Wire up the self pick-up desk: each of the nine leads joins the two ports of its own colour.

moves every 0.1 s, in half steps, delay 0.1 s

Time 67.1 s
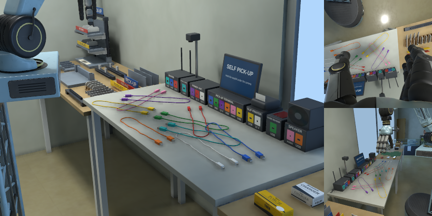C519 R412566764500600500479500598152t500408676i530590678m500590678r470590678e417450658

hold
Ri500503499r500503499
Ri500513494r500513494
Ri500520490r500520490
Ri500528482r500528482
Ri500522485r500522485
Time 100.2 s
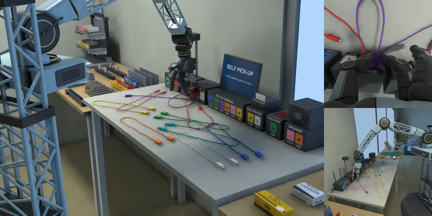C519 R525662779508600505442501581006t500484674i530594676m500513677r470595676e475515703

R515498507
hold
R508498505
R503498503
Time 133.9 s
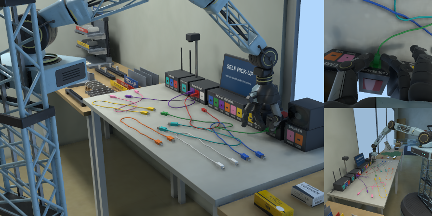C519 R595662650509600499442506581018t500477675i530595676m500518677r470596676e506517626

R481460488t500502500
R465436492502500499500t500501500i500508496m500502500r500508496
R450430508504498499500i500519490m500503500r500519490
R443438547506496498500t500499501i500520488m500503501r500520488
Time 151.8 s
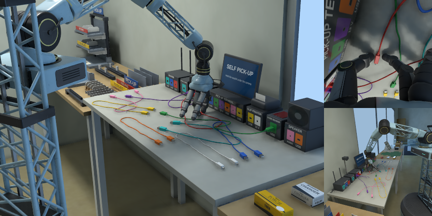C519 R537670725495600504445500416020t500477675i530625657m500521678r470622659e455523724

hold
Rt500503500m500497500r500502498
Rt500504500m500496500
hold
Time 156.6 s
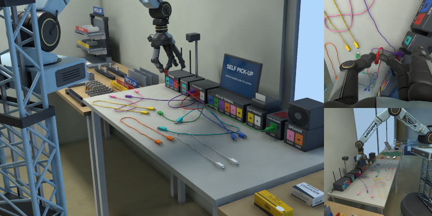C519 R496632778505600496565500576007t500482675i530603673m500513677r470597676e431487718

R475530565503410501500
R477538564502410499500
R478544566502408499500
R479552570502408499500
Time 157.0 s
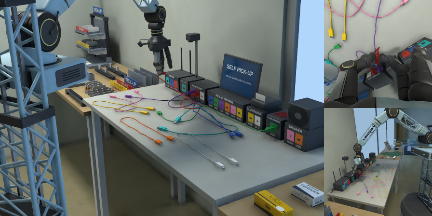C519 R491639791506600499507501600007t500482675i530603673m500513677r470597676e437494720

R484560572503410501500
R496572570503414501500
R510580567503422501500
R530574553502450499500
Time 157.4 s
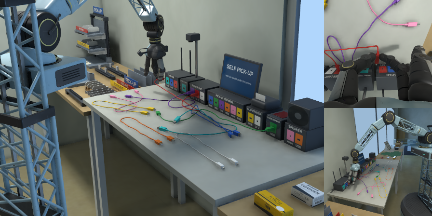C519 R490653805505600502448500586007t500482675i530603673m500513677r470597676e446510724

R542558538502480499500
R543532524
R534514517
R521502509
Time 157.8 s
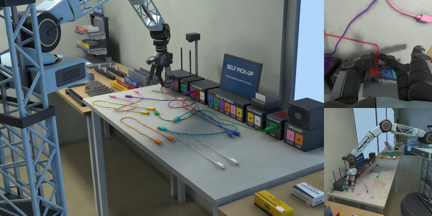C519 R498662812505600503441500581007t500482675i530603673m500513677r470597676e452524727

R508500504502500499500
hold
hold
hold
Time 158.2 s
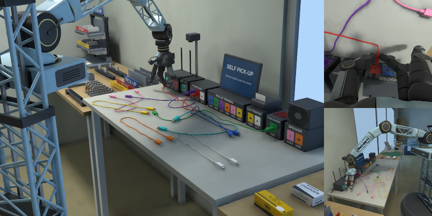C519 R499662812505600504441500581007t500482675i530603673m500513677r470597676e452524727

hold
hold
hold
hold
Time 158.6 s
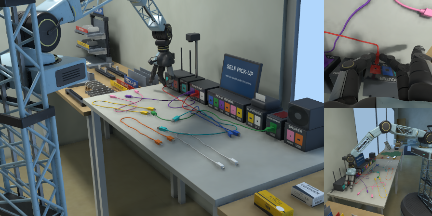C519 R499662812505600504441500581007t500482675i530603673m500513677r470597676e452524727

hold
hold
hold
hold
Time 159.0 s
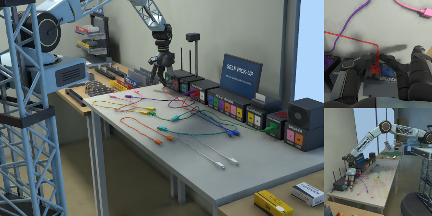C519 R499662812505600504441500581007t500482675i530603673m500513677r470597676e452524727

hold
R505500502
R511502507501500497500
R514502510
R514502510
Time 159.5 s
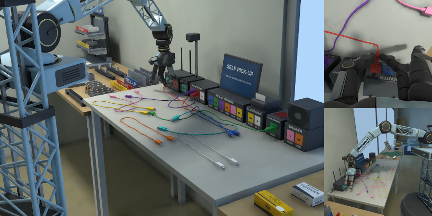C519 R500662813506600504441500581007t500482675i530603673m500513677r470597676e452526727

R514498508502500499500
R511500507
R510500505
R510500505
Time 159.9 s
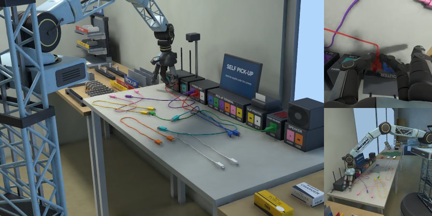C519 R503662814506600505441500580007t500482675i530603673m500513677r470597676e453528727

R508500504
hold
hold
R504498505t500524489i500506496m500465480
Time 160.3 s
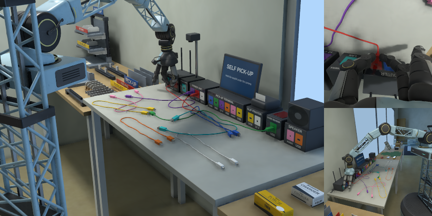C519 R504662815506600505441500580007t500482675i530603673m500513677r470597676e453529727

R505498507t500529484m500458472
R507500508t500530484i500505497m500457472
R510500509r500499500
R512498510m500456471
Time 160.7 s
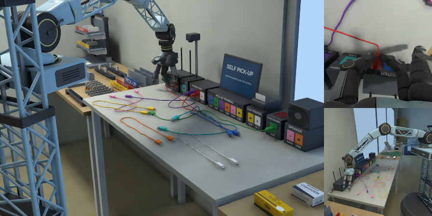C519 R504662815506600504441500581006t500483675i530605672m500512677r470597676e454530727

R514498510
R517500511r500498500
R517500511
R512500510
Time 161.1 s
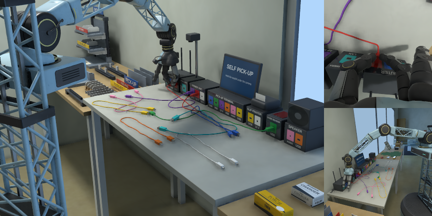C519 R505662816506600504441500581006t500483675i530608670m500512677r470596676e454532727

R512500508
R508500505
R503498503
R498498501
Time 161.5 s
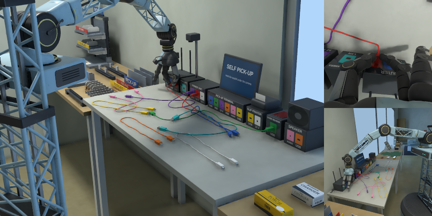C519 R505662816506600504441500580006t500483675i530608670m500512677r470595676e454531727

R496498500
R496498500
hold
hold
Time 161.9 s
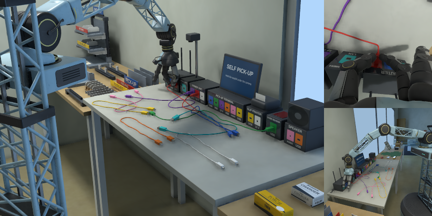C519 R505662816506600505441500581006t500483675i530608670m500513677r470595676e454530727

Rt500516493m500476488
Rt500501500m500499500
Rt500499500m500501500
hold
Rt500500499m500500499
Rt500500499i500501499m500501499r500502499
Rt500496500i500502499m500505500r500504498
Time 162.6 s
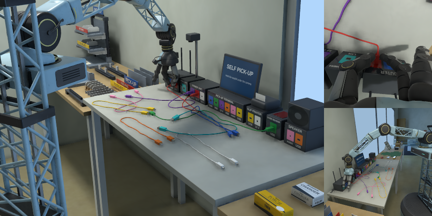C519 R504662816506600505441500581011t500480675i530608670m500515677r470595676e454530727

Rt500494500i500507495m500508500r500514493
Rt500493500i500511492m500507501r500522488
Ri500507495r500520488
R496488495t500499501i500506495r500515489
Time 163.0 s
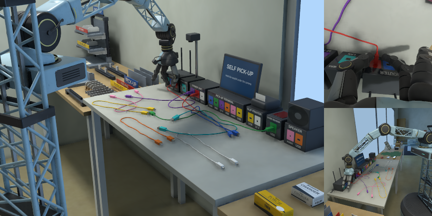C519 R504662816506600505441500580025t500474675i530616665m500522678r470615665e453530727

R485468489t500502500i500506495r500509493e486458497
R479444472500496500500i500505496r500506495
R480432446500488500500t500502500i500505496r500504497
R498438420498482501500i500505496
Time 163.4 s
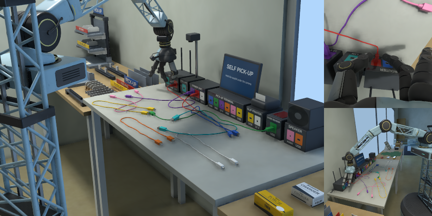C519 R501653811506600505438500578024t500475675i530620661m500522678r470624658e451516724

R525454395498478501500i500504496
R546472383498474501500
R554480377498472501500i500504497
R556482376499470503500i500503497r500501499
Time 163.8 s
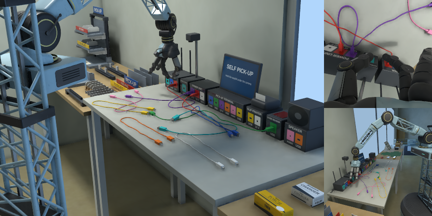C519 R508646788506600506425500566023t500476676i530621660m500522678r470624658e459500710

R555486379499468503500i500504496
R559488378498466501500i500502498
R557490378498464501500i500501499
R555492379498462501500r500502498
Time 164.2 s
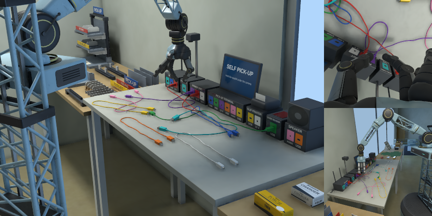C519 R519643764504600507412500547023t500476676i530625657m500522678r470623658e470492692

R557496378498462501500
R557498378498462501500
R557500378501462502500
R557500378501462502500
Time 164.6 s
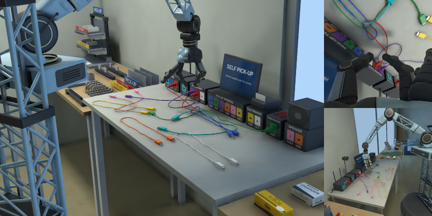C519 R530642739502600507402500521023t500476676i530625657m500522678r470623659e480489672

R557502378498462501500
R556502381498462501500e536500408
R554504382500462500500
R557506378500462500500
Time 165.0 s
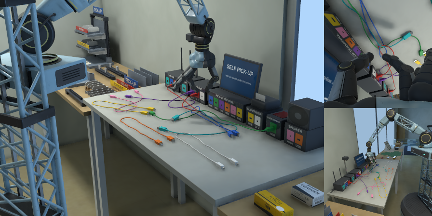C519 R541643714500600507400500493023t500476676i530625657m500522678r470623659e488489652

R557510378500464500500
R555512379500468500500
R555516379498470501500
R556518381498472501500
